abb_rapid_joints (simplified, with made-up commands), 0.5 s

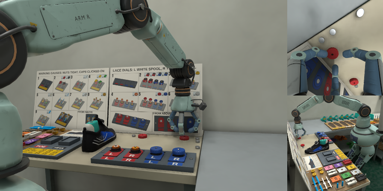R joints 19 57 57 3 58 -141, 602 -215 26, 0 0 -100, -51 86 0, 43, tips 0 -29 133, 25 14 132, -25 15 132. Torso joints 261. Base. Camera -264 -337 265, 95 31 -10, 30 -95 -4
MoveAbsJ [18.9,56.7,57.4,3.2,57.9,-141.0], v10, fine, tool0;
g_MoveTo 42.6;
Set_thumb [0.0,-29.4,132.7];
Set_index [25.3,14.5,132.5];
Set_middle [-25.4,14.8,132.3];
Set_torso [261.0];
Set_base [0.0,0.0,0.0];

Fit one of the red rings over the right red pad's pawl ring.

MoveAbsJ [18.8,58.4,54.5,3.3,58.7,-140.8], v30, fine, tool0;
g_MoveTo 42.3;
Set_thumb [0.0,-29.3,132.8];
Set_index [25.3,14.6,132.4];
Set_middle [-25.4,14.3,132.2];
Set_base [-0.2,-0.1,0.0];
